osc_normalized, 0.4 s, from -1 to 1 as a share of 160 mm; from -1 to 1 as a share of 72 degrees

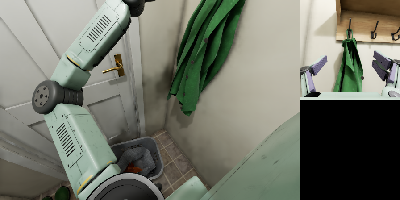R 584 -421 1442, -11 -88 47, -99 12 0, 117. Head -30 44. Camera 227 -41 1329, 62 -36 -69, -50 -87 0

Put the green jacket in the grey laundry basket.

[-0.028, -0.263, 0.142, -0.004, -0.005, 0.000, -0.96, 0.000, 0.000]
